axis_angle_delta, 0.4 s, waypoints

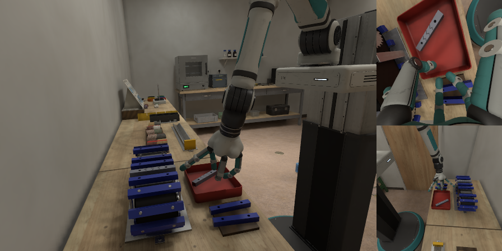R 535 140 88, 11 -29 -95, -20 93 -31, 30, tips 0 -23 146, 112 -37 129, 14 19 146, -14 19 146, -112 -36 130. Base. Camera 763 703 407, -23 -94 -26, -97 25 -4

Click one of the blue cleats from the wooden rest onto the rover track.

position: -0.3 6.5 -0.8; rotation: 0.80 0.21 -0.56 19.5; thumb: 0.0 0.1 0.0; index: 0.0 0.0 0.0; middle: -0.1 0.0 0.0; ring: 0.1 0.0 0.0; little: 0.0 0.0 0.0
base: 0.0 0.0 0.0
